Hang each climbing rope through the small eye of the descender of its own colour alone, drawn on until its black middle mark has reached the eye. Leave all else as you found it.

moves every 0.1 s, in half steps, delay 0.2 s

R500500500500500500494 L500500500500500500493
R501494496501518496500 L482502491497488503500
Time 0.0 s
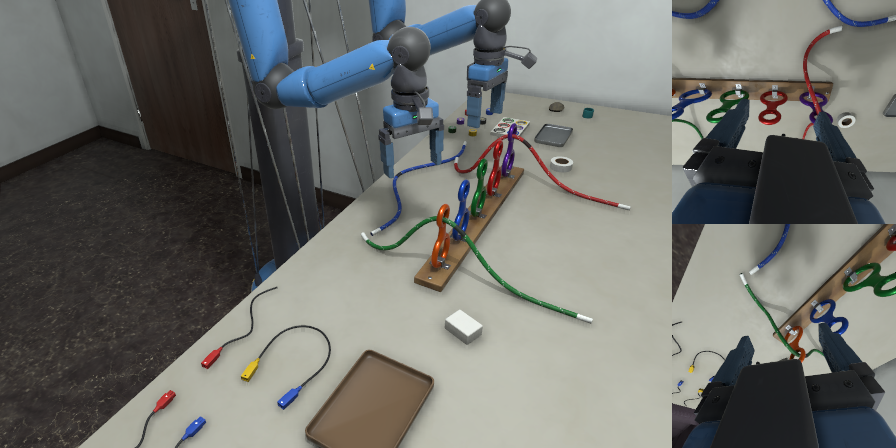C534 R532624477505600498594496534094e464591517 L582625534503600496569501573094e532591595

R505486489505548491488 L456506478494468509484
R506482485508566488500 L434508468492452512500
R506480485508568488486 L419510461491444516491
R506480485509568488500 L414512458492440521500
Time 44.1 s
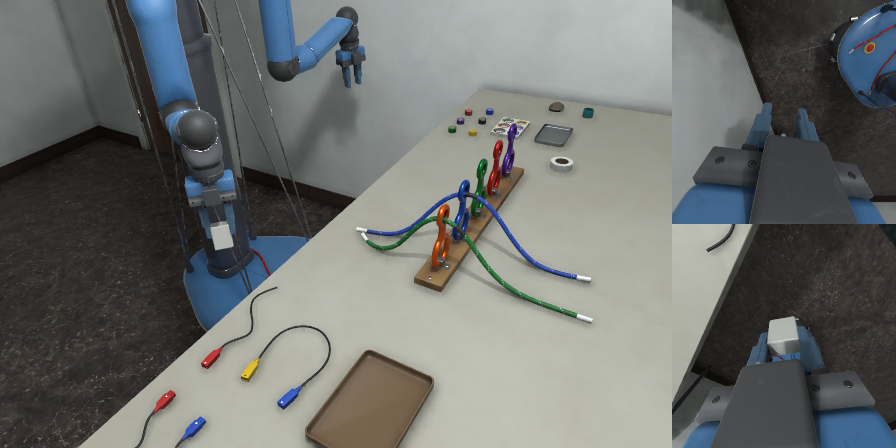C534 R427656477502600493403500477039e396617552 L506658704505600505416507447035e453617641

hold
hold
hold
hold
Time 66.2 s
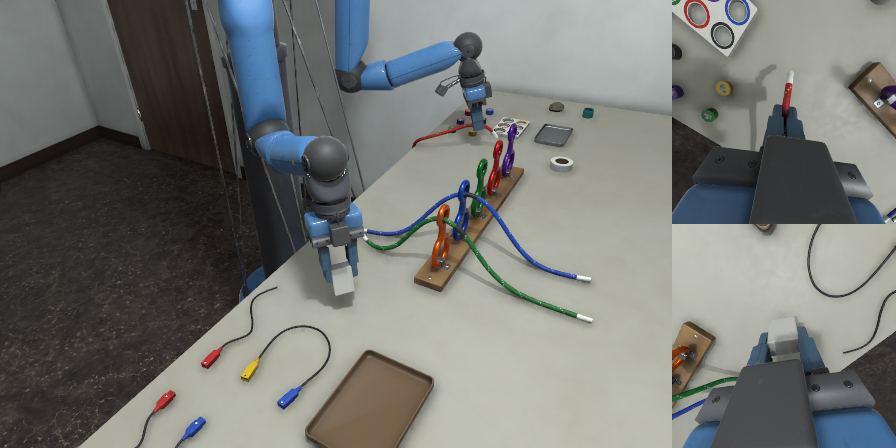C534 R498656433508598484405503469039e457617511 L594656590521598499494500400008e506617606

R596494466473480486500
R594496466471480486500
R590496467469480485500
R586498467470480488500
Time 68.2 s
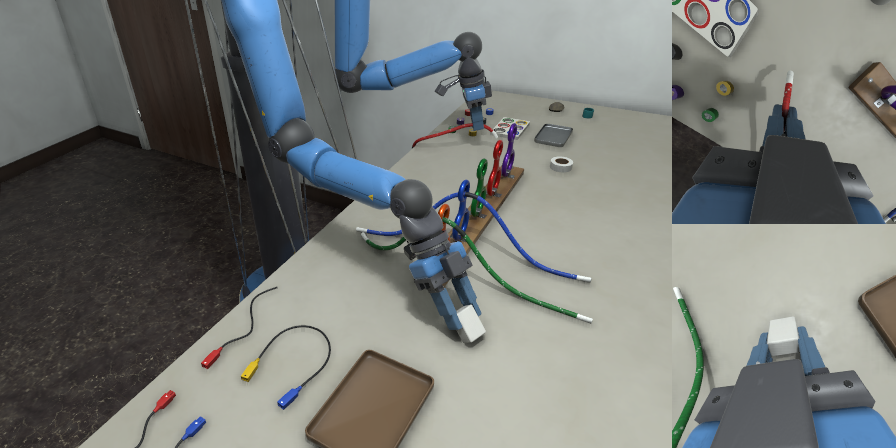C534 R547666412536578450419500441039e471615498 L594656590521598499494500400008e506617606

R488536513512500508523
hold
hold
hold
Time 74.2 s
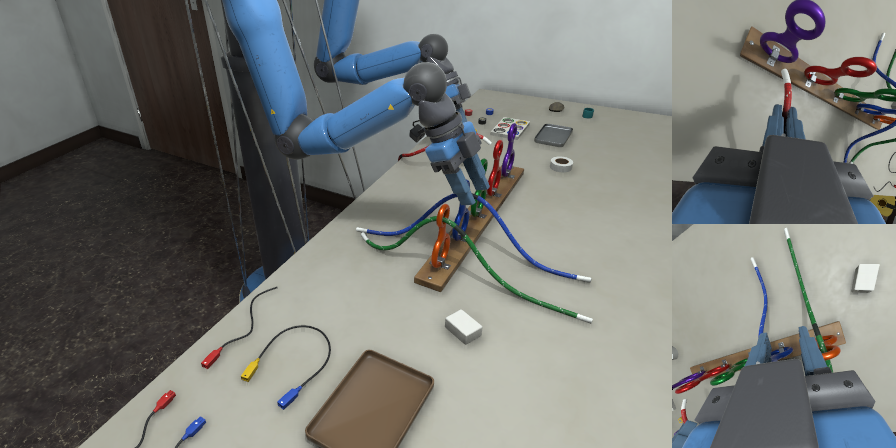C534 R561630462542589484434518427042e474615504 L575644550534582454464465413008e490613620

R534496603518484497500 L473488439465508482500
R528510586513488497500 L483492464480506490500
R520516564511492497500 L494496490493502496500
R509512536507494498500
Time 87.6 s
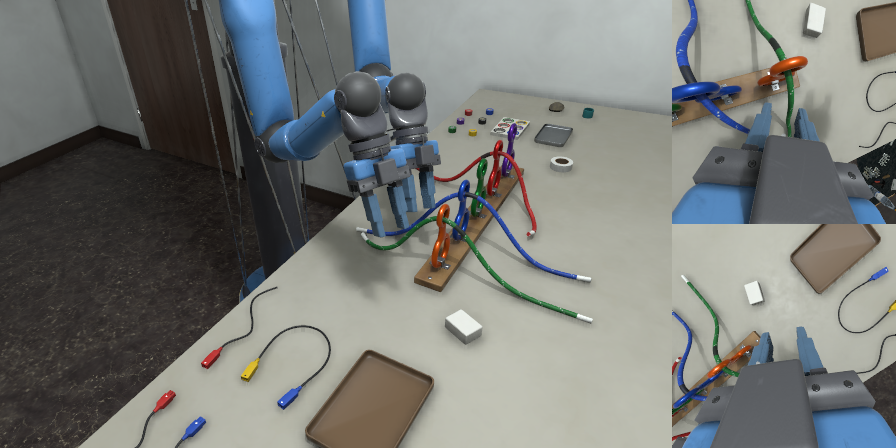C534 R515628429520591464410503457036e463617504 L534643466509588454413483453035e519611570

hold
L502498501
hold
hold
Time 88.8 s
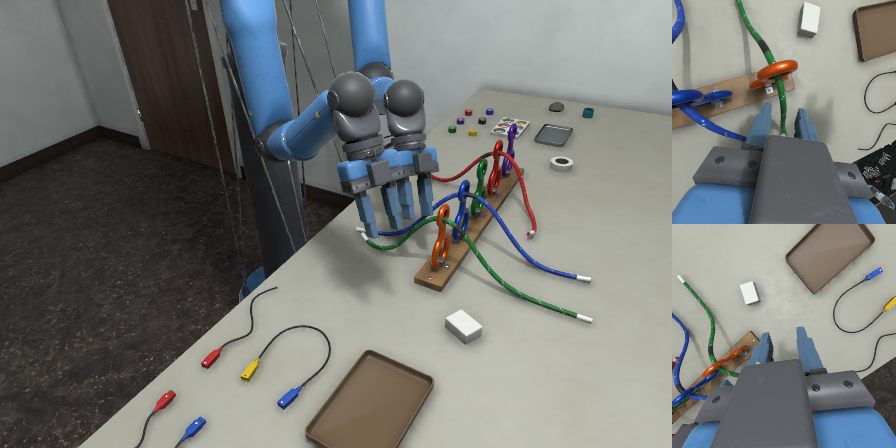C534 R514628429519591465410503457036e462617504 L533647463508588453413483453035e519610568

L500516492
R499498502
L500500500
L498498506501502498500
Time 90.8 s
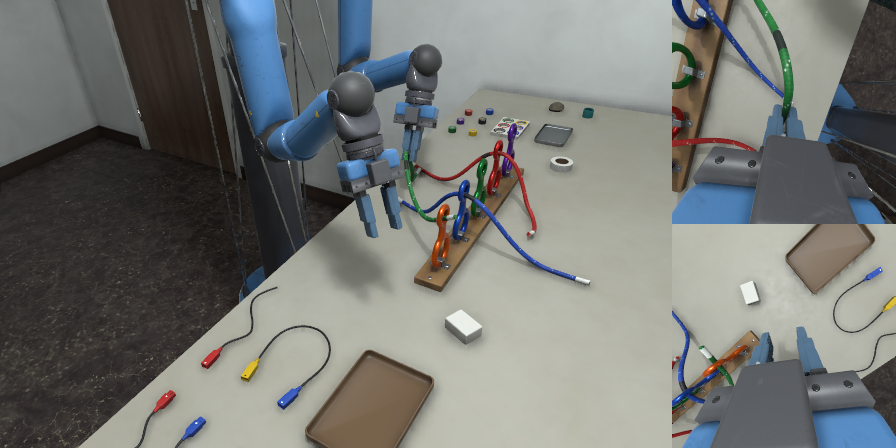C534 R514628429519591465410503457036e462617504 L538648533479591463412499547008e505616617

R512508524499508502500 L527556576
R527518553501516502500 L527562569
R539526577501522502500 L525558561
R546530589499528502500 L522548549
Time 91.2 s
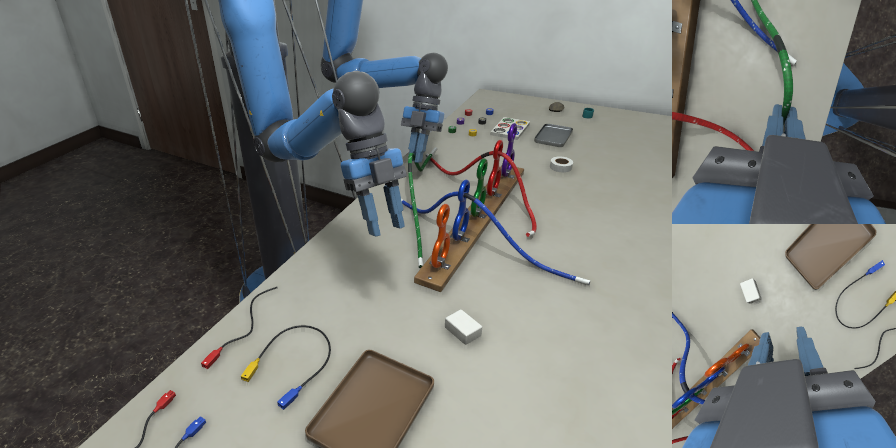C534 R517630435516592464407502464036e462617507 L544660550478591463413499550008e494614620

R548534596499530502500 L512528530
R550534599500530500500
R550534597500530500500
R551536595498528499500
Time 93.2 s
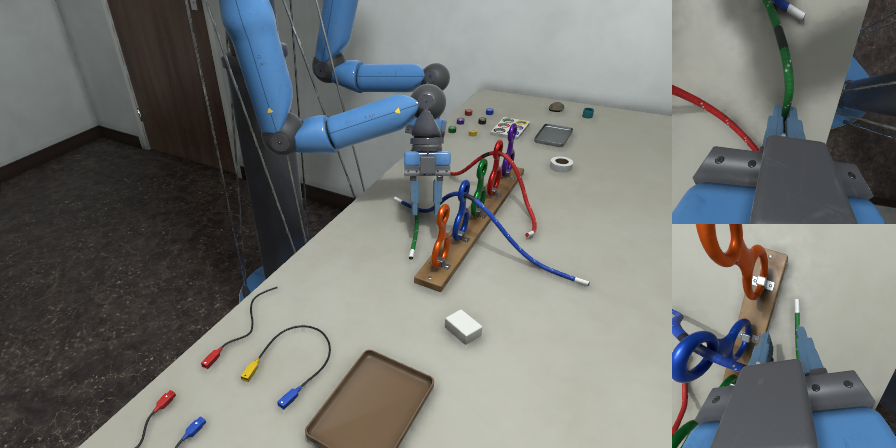C534 R540654481495591458401500511036e465617513 L547667557479591464413500550008e490613618

hold
R493514502496504501492
R481538507489512501500
R476552510487518503486
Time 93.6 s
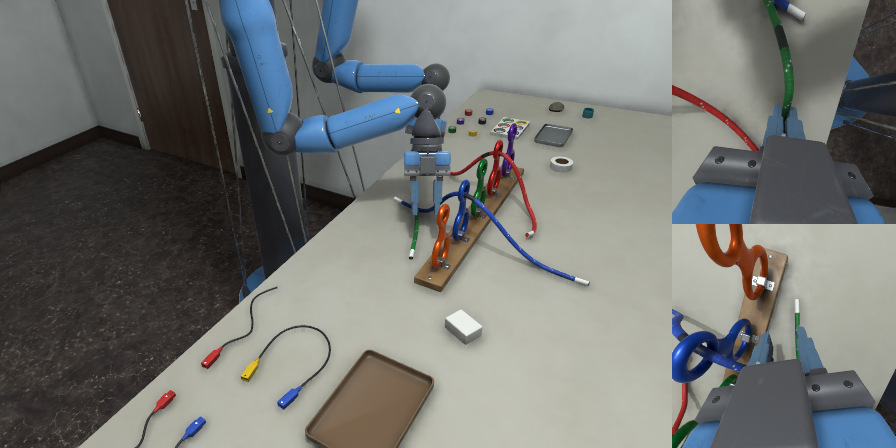C534 R540656481494590457401500512036e465617513 L547667557479591464413500550008e490613618

R476554510487516503500
R485550508491510502475
R493546504
R498532499500502500492 L500500500500500500522
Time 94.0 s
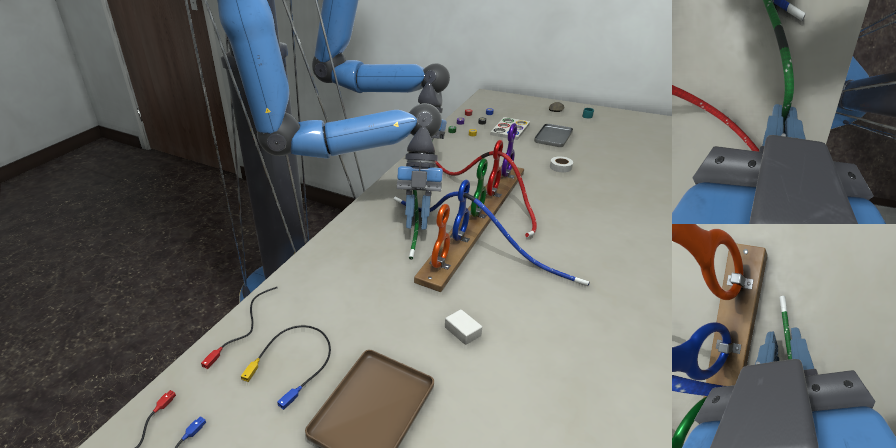C534 R535667483487586450403499523008e462617514 L547667557479591464413500550008e490613618

R500514500
hold
hold
hold
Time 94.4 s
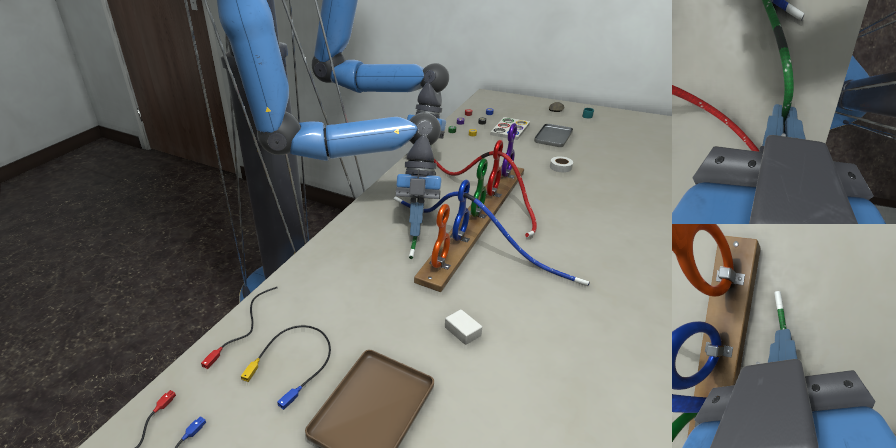C534 R535670483487585449403500525000e463617514 L547667557479591464413500550008e490613618

hold
hold
hold
R496504505507488496500 L506486502
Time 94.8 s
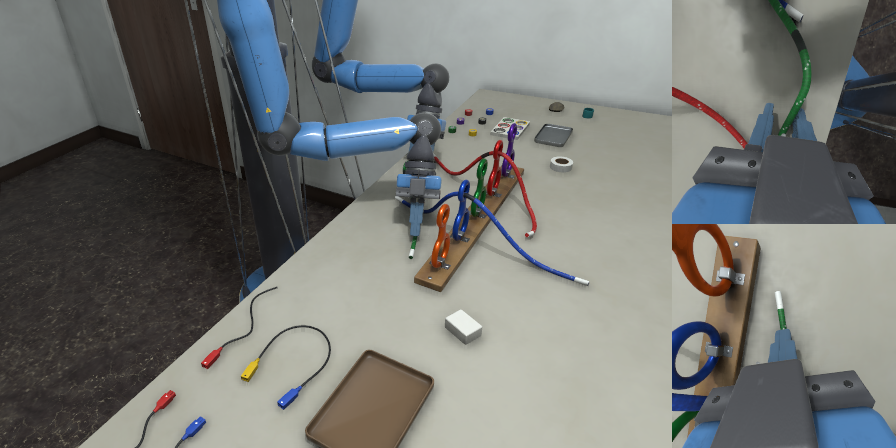C534 R535670483487585449403500525000e463617514 L547667557479591464413500550030e490613618

R495484519517472490500 L512462508
R496464530521460485500 L522446496501488502500
R501448535520454481500 L529442469504464507500
R506446537516452479500 L535444447506448510503
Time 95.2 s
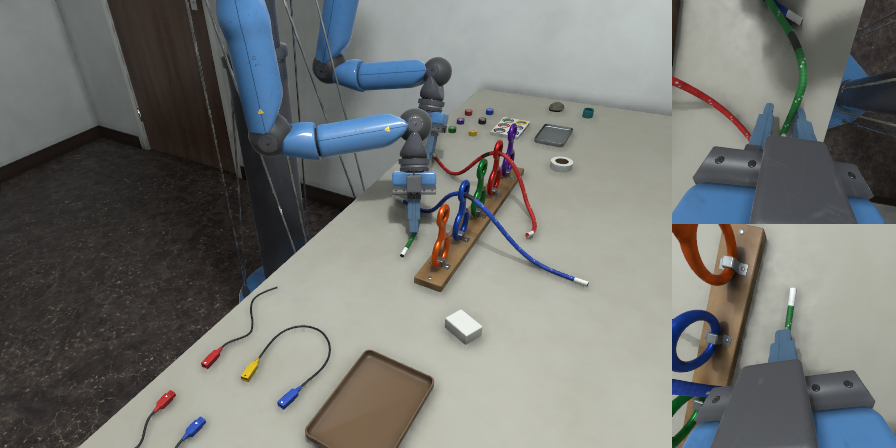C534 R535666487502590457400505506000e453618514 L550660557480591463411499546030e491614616

R513450537515452477500 L540448438505444512500
R519452538511452476500 L543450433505442512500
R522452539507452473500 L543450433503442511500
R524452540504454472500 L541448432501444513500
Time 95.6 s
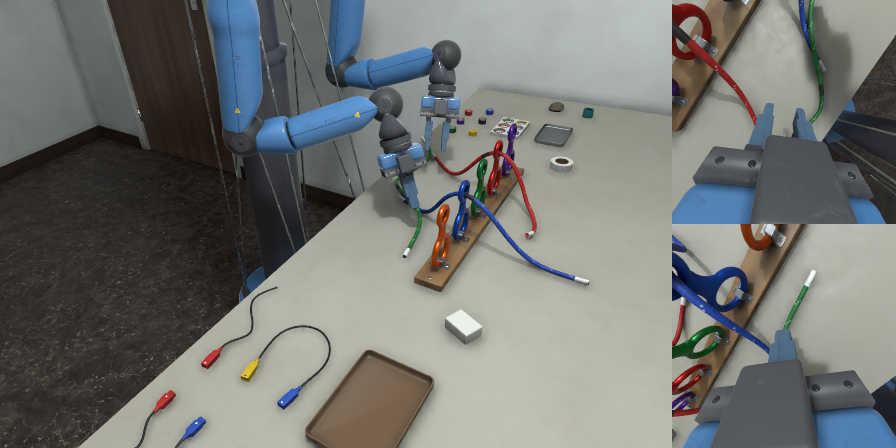C534 R536656494528592471405521476000e443617515 L557649546487591461401491511032e500616614

R525456538500456469500 L541446434499444512500
R529460539498458468500 L541446434496442514500
R534460542496460468500 L541448434496442514500
R540464544492462467500 L543452433496444514503
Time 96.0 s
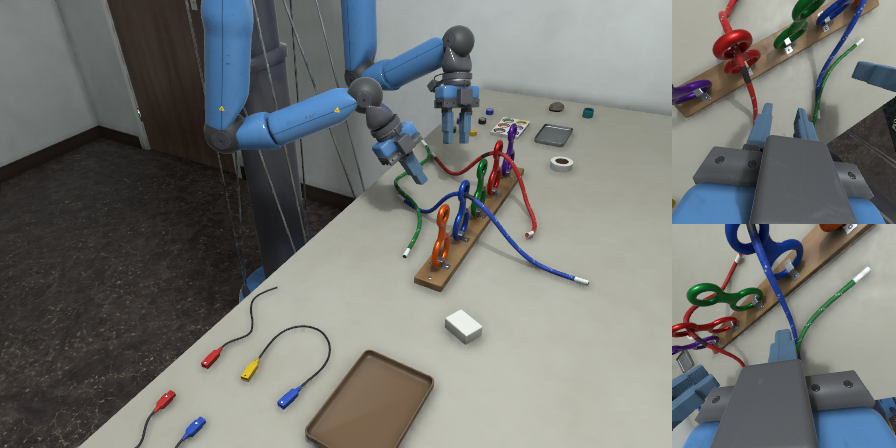C534 R542646503555583487426540446000e433615516 L567638531497591458407482468033e513617606

R542474543491466466500 L543458433494444515500
R533484532493474473500 L540472438492448514500
R515492514 L534490445492454512500
R503498503 L525498461494466509500
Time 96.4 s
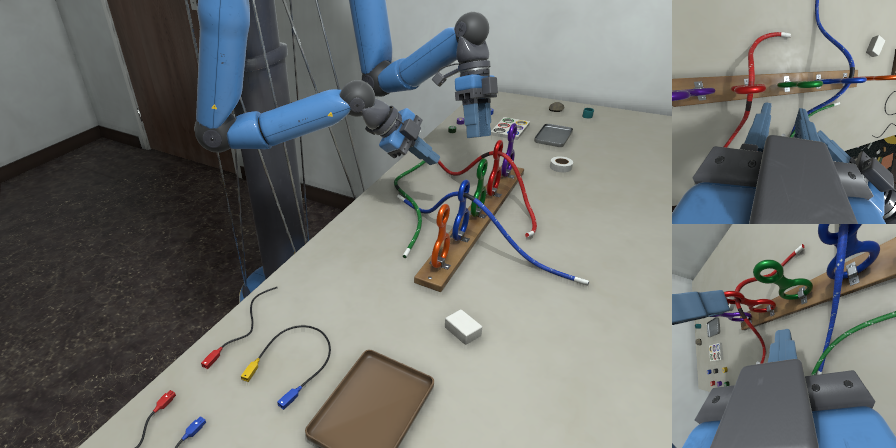C534 R551638513576565502458551425000e428613515 L577627515507589455435470430036e526616591

hold
L501500498
hold
hold
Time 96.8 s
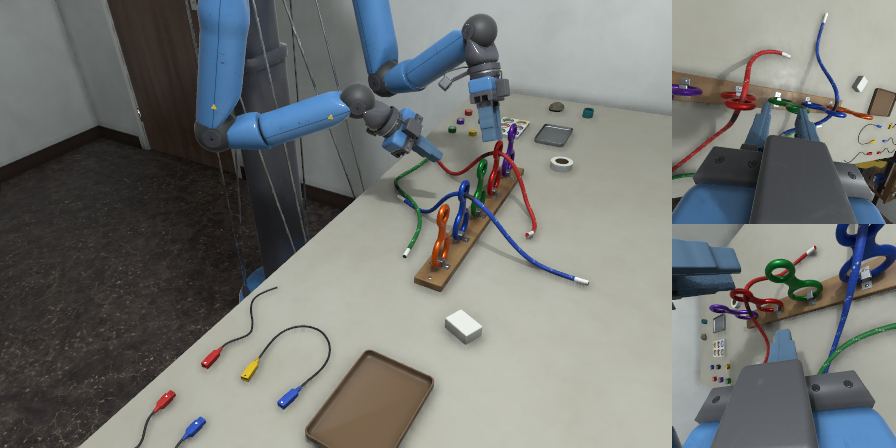C534 R552638513577564502459552425000e428613515 L580627509510588454448466422036e529615588

hold
R492516483508516517510 L501492521500498500500
R484530469516532533500 L501488542
R481532464517540538500 L501496558
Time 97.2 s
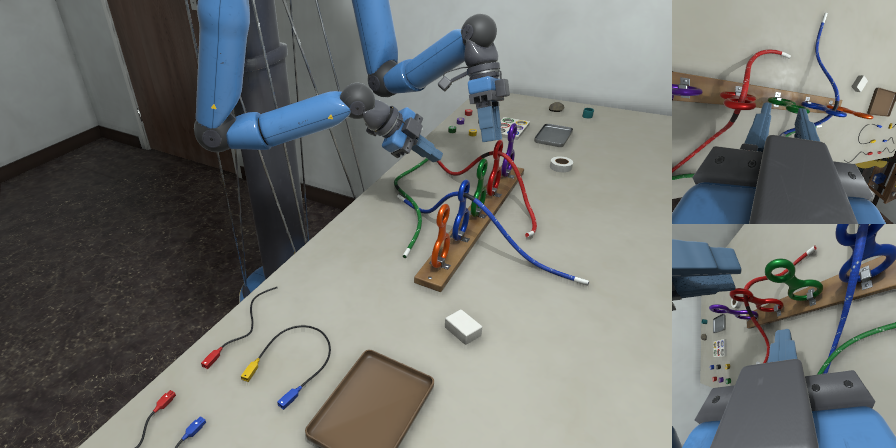C534 R551639512573568500453552429000e429614516 L580627511511588454448466422036e528615589

R481532464515544537515 L500506566
R479530463511546534500 L500508560
R477530463508548533504 L501508544
R477530463504550532500 L500506523
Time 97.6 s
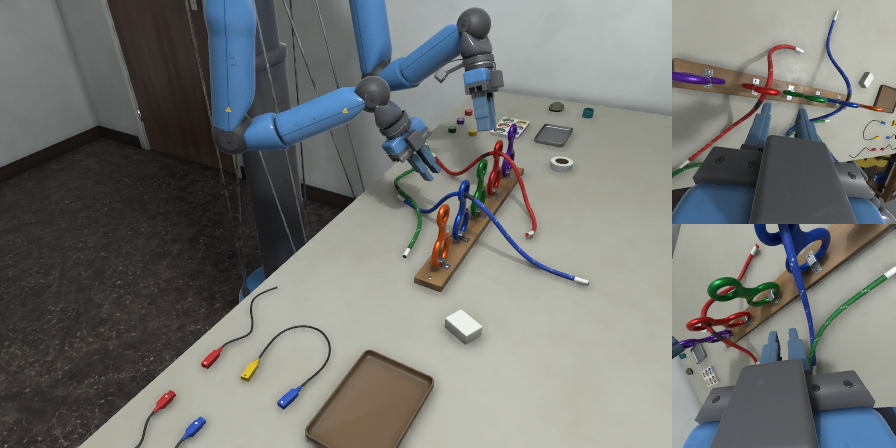C534 R547646503550586489420541455015e440616515 L580627525511588454448465422036e523617597

R479530461502550532506
R479530461498550531500
R479530463492552529505
R478530465489552526500
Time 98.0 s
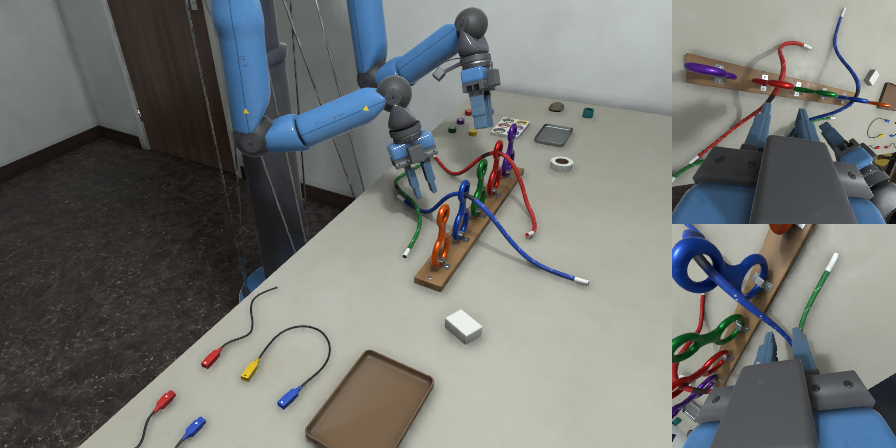C534 R542653495521595476402520491025e452617514 L580628528511588454448465422036e522617598

R478532465487550523506
R478536465484546521500
R481536470483540518500
R490522483491524510500
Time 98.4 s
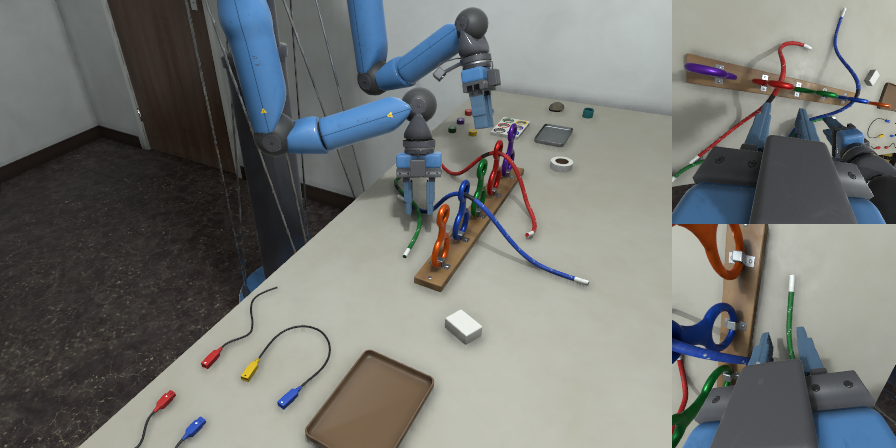C534 R538660488495594465403504524036e460617514 L581628528511588454448466422036e522617598

R497506495
hold
hold
hold
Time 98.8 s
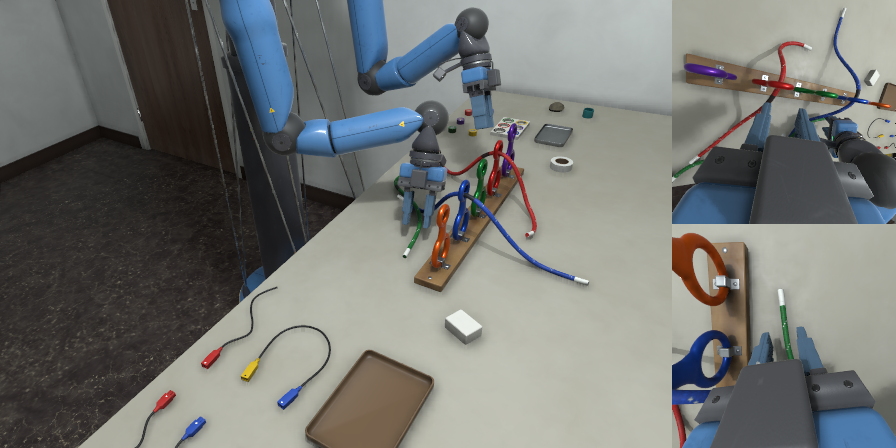C534 R536664485484591461408500539036e465617513 L581628528511588454448466422036e522617598

hold
R495516495499500502500
R492530490498500501471
R494534492
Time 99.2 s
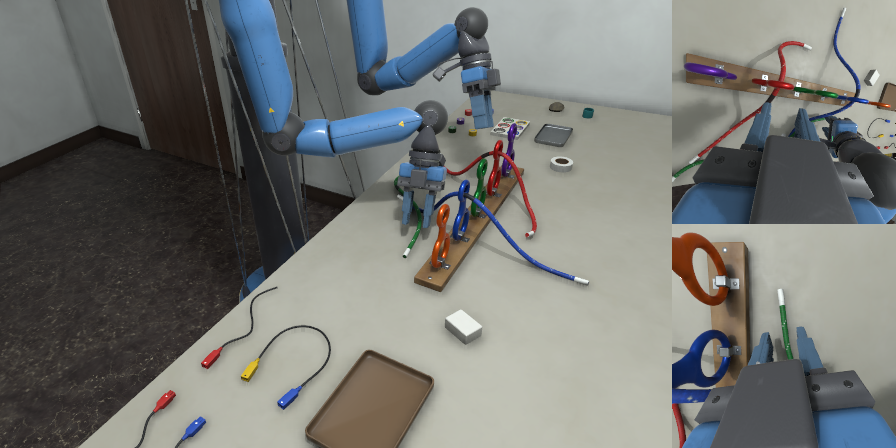C534 R535665484484591461408500538036e465617513 L581628528511588454448465422036e522617598

R497532497500500500464
R500520500
hold
hold
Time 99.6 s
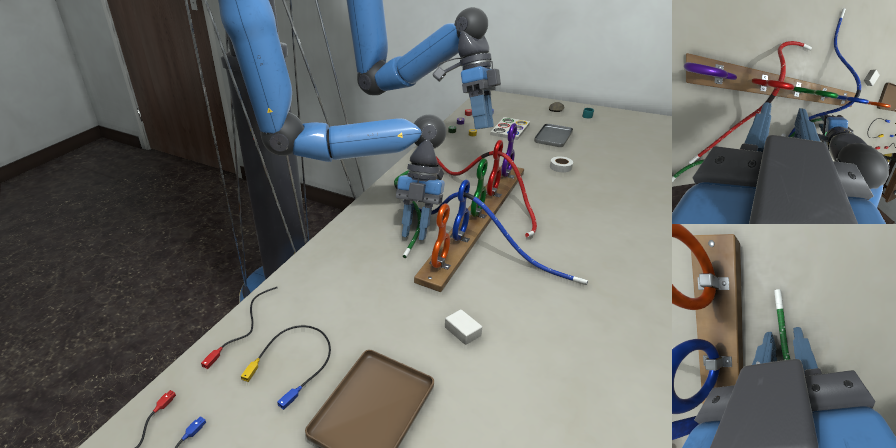C534 R534672483483590461408500539013e465617513 L580628528511588454448466422036e522617598

hold
hold
R498496501502496499500
R497480512510482494500
R498464522516466488500
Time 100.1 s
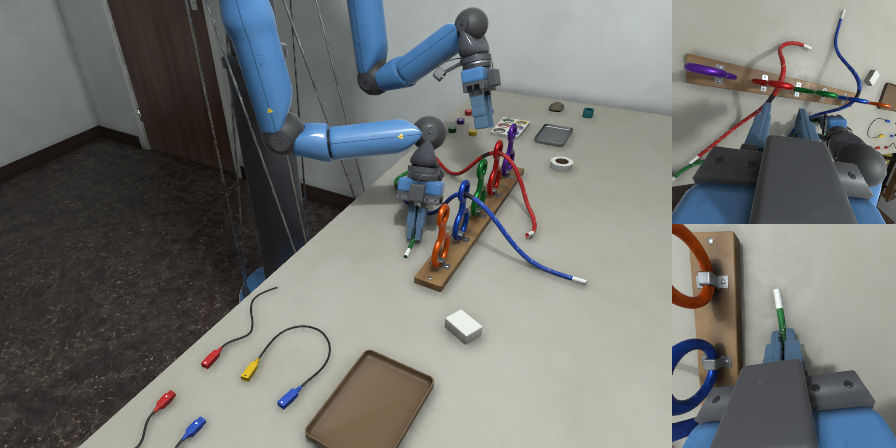C534 R535672483484591461408500538008e464617513 L581628528511588454448466422036e522617598

R500456529517456484500
R502454532517454482500
R506456531515456481500
R512458530512456478500
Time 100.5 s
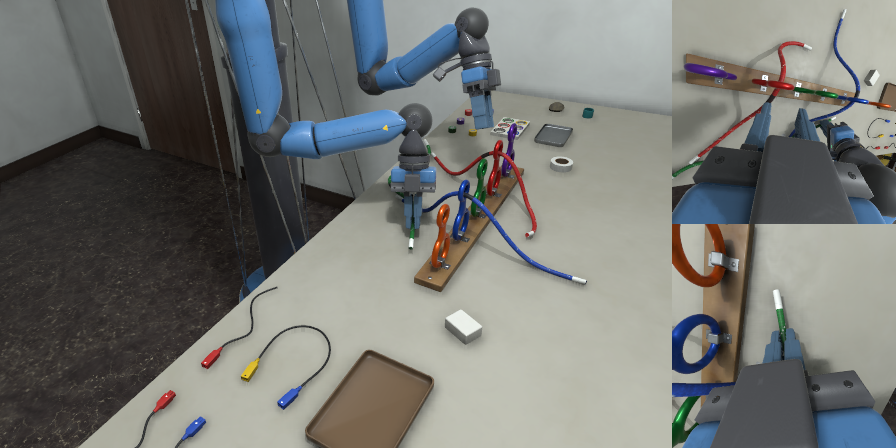C534 R534664488503595470401506512008e452617514 L580628528511588454448465422036e522617598

R516458533508454477500
R520456534506454477500
R522458535503456474500
R520460534501456473500
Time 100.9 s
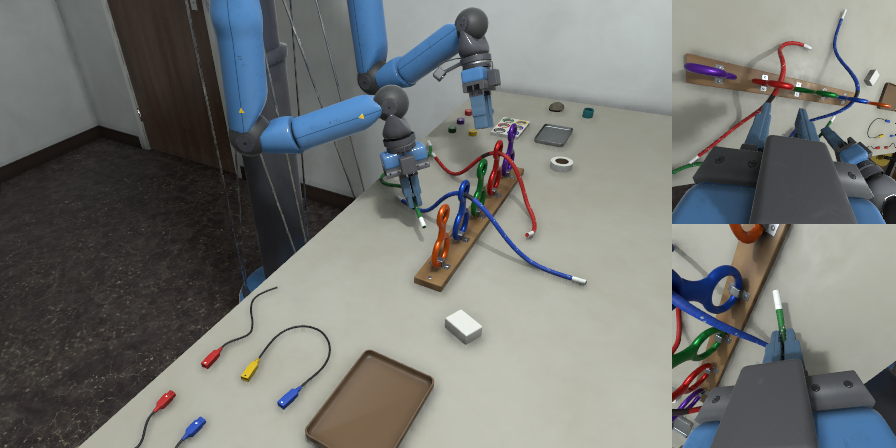C534 R537654496527595483405523478008e443617516 L581628527511588454448465422036e522617598

R520464532499458473500
R523466531498460470500
R530468535494460469500
R536468541492462469500
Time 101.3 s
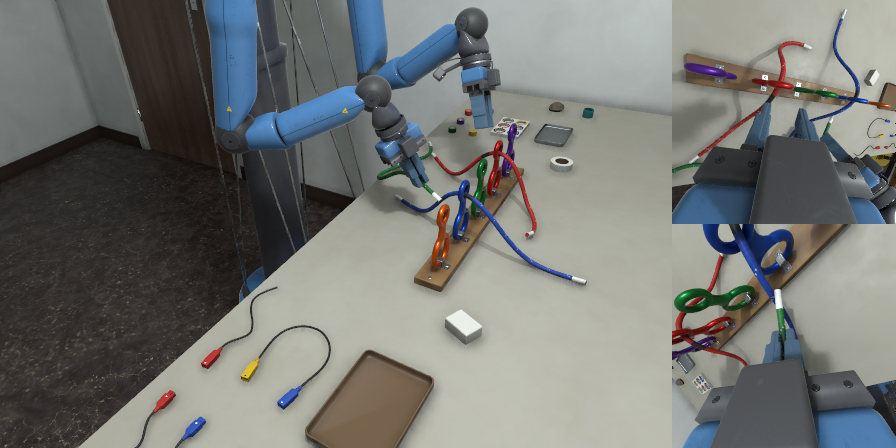C534 R542645503549587496424541449008e436615517 L580628528511588454448465422036e522617598

R540472542490464468500
R538480535489468470500
R521490520495482482500
hold
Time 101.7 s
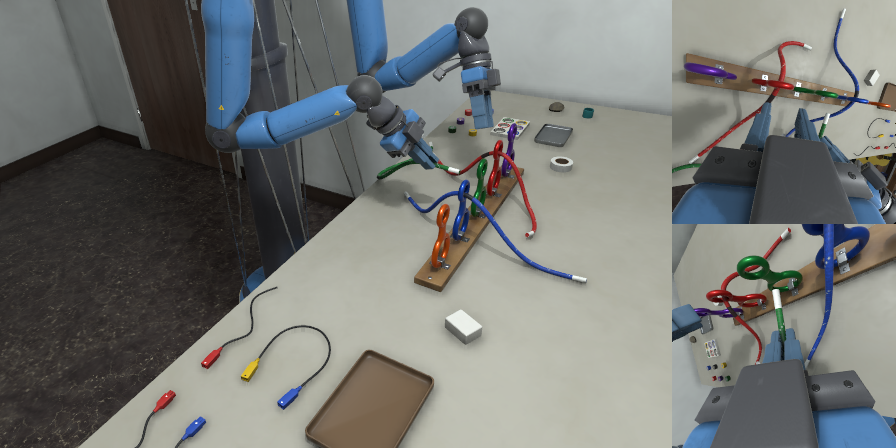C534 R550639512568573507453551428008e433615517 L580628528511588454448466422036e522617598

R500500500
hold
hold
hold
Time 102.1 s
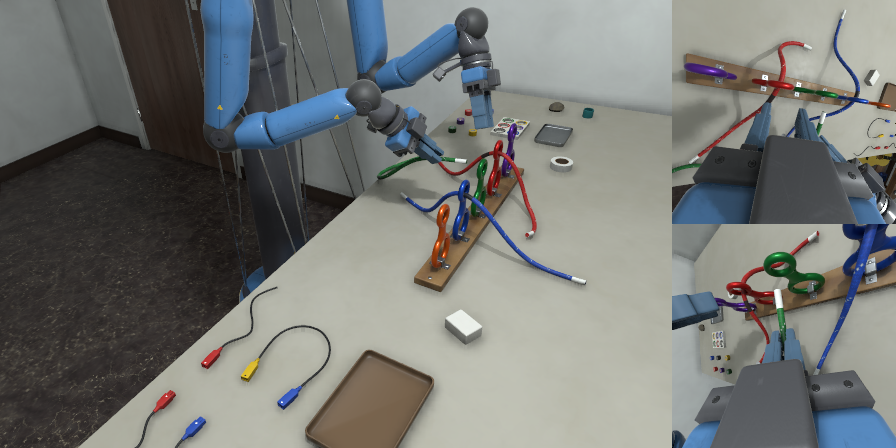C534 R552638513571569510460552425008e432615517 L580628528511588454448466422036e522617598

R502500499 L499498496
R516504488503500505500 L501492473500502506500
R531506477506500510500 L502488447500506515497
R534506476506500508500 L504492426499508520500
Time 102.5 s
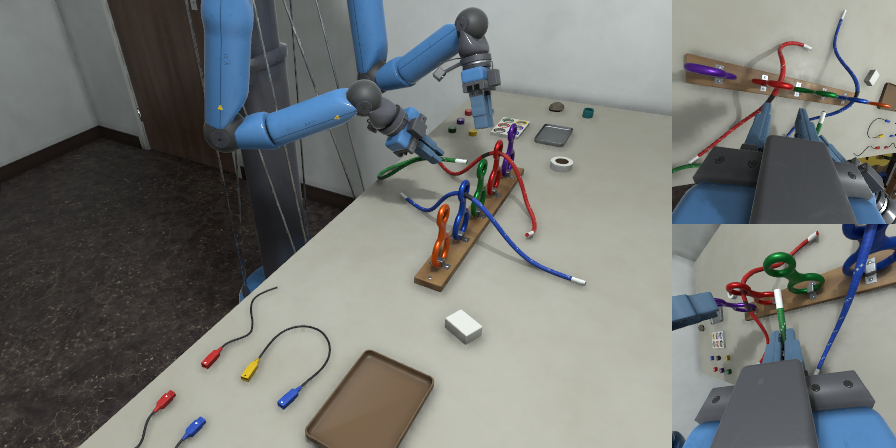C534 R552638513571570510459552425008e435615517 L580627526510588454448465422036e524617596

R529504479503500505500 L506500417498508522500
R526500482 L504512416496508522500
R523498484 L503524422496508522500
R525496484 L501530436497506518500
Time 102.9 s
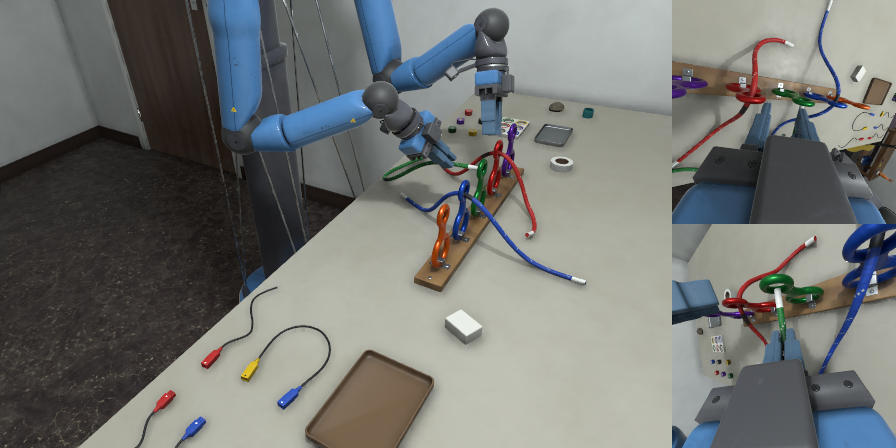C534 R560640508567573512457552427008e445617516 L582627510494588453450457425033e536613584

R530496481 L501530452496504514500
R531498479 L501520473
R529496479
R518496488
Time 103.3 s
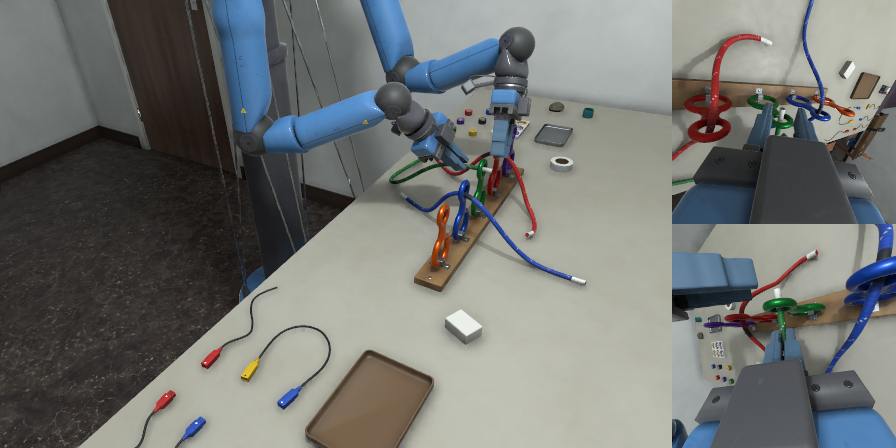C534 R566639504567573512457552427008e452617515 L582633497481586452453449428033e540610578

hold
hold
hold
hold
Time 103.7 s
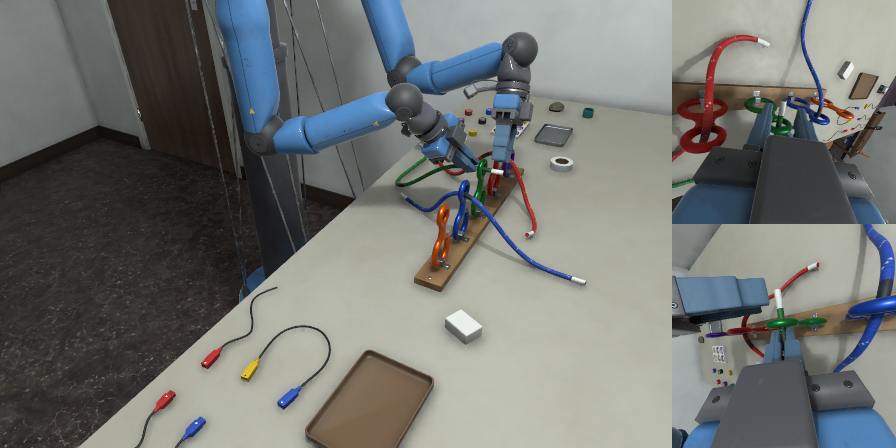C534 R569639502567573512457552427008e455618514 L582633497481585452453449428033e540610578

L498510491500502500500
L495520482500504500474
L491524479500506500500
L490522483499506502467
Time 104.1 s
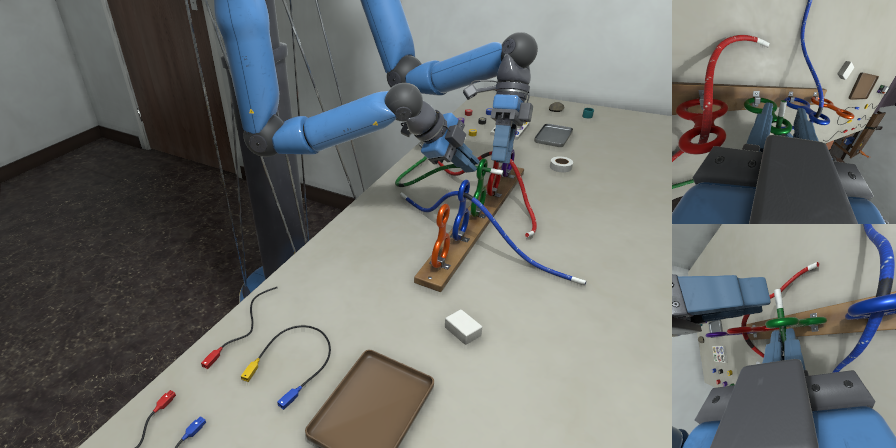C534 R569639502567573512457552427008e455618514 L582634496480585452452449429033e540610578

L494514490
hold
hold
R500500500500500500518
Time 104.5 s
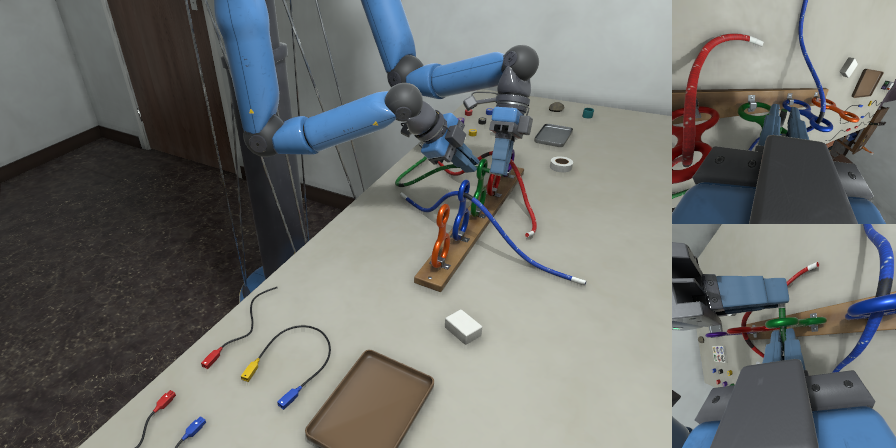C534 R569639502567573512457552427008e455618514 L580639492478585453450448430008e540609576

hold
hold
hold
hold
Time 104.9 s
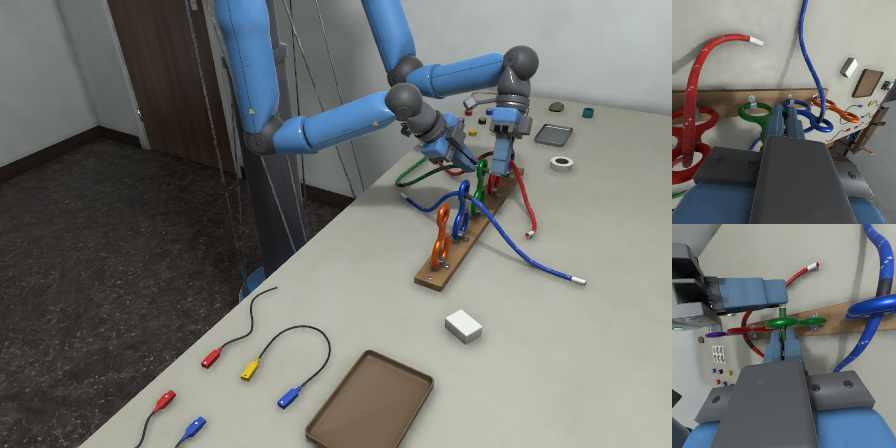C534 R569639502567573512457552427019e455618514 L580639492478585452450448430008e540610577

hold
R496496499500500500510 L504500499501498498500
R480478490498500501500 L530506498505494489500
R459458476493502504515 L559514497511488482500
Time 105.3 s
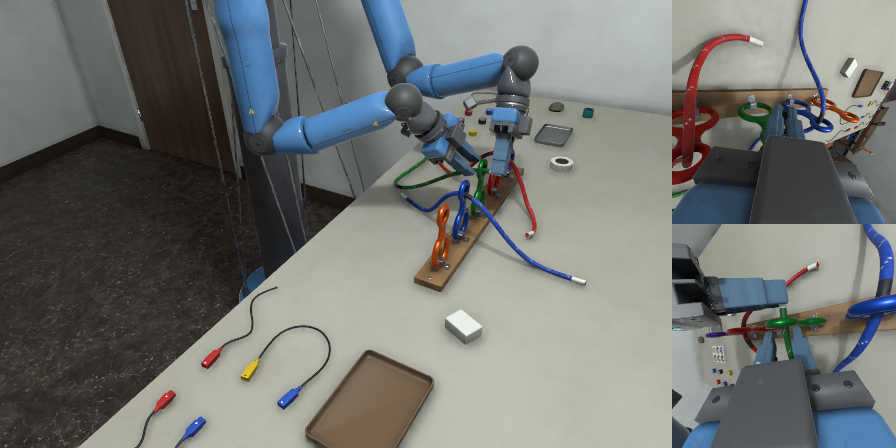C534 R569638502567573512457552427036e455618514 L581639492479585452450449430008e540609577

R446446448478504511500 L576518496515484477500
R441444420464504517517 L580520495515482475500
R440442407459506520500 L580520495513482475500
R440442409459506522510 L582524495512482472500
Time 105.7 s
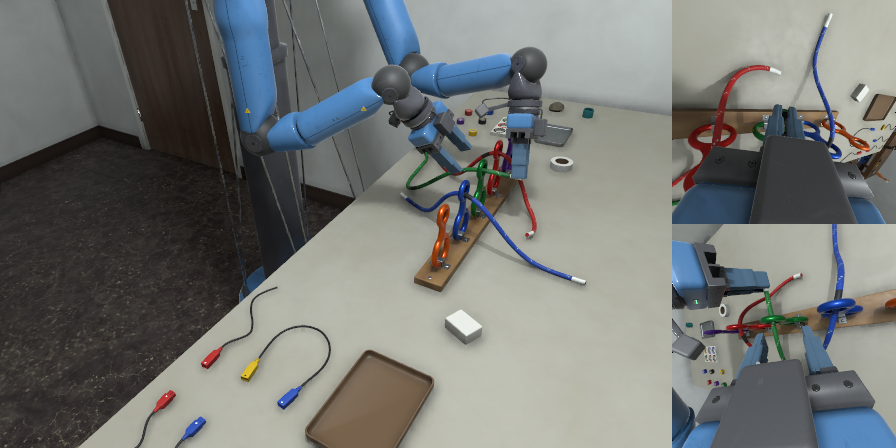C534 R558628491562578499452537420065e454617515 L596643491497592460452464420008e544606572

R450450424466506518500 L578530494512482472500
R463464444475504514500 L575538491512482472500
R479480469485502508500 L571548490510482472500
L570556488508484471500
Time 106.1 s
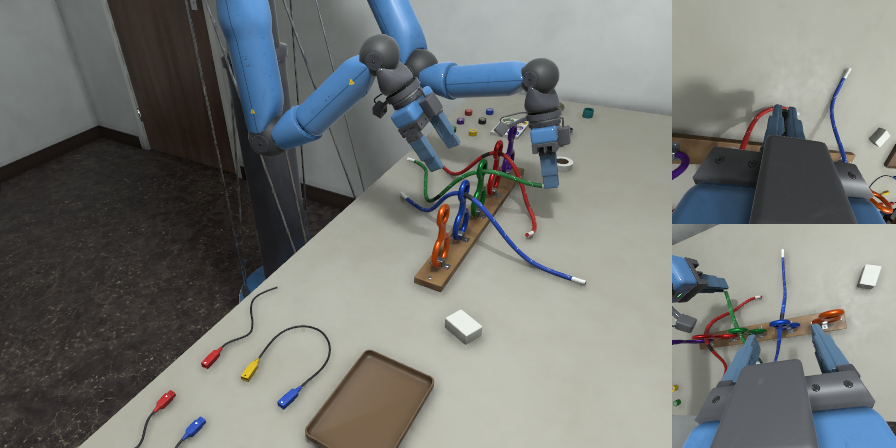C534 R547618475552582478446512417075e457617513 L612649490518593468457479412008e547604568

L568558487508484471500
L565556489507484473500
L553548490504486476500
L542538491503488480500
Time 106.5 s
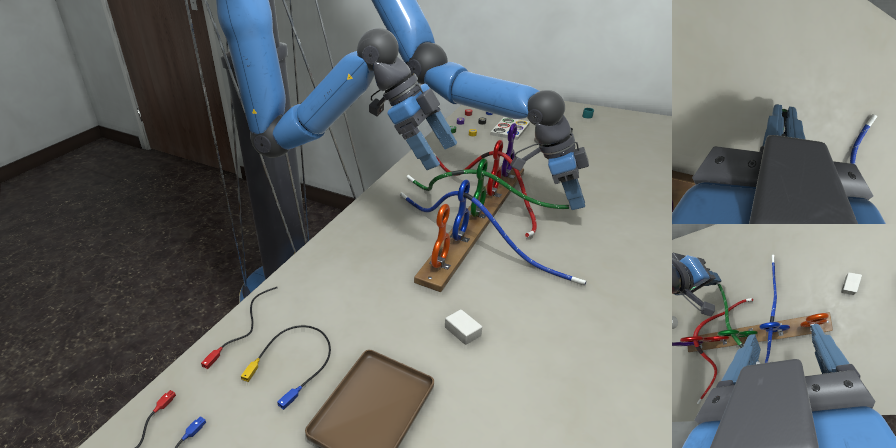C534 R546616473550583474446507416075e459617513 L629663487543588480467495406008e553596559

L529526493502492486500
L511512497
L502502501501500498500
hold
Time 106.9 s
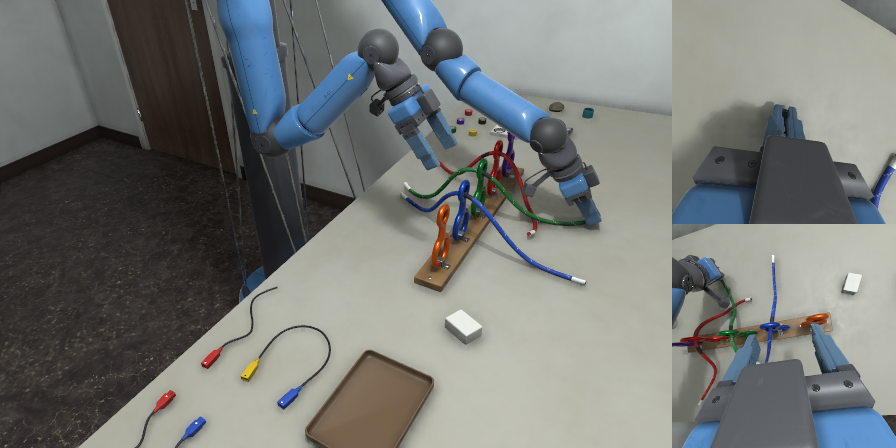C534 R546616473550583474445507416075e459617513 L636669486553583484472500404008e558588552

hold
hold
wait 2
L500500500500500500522
hold
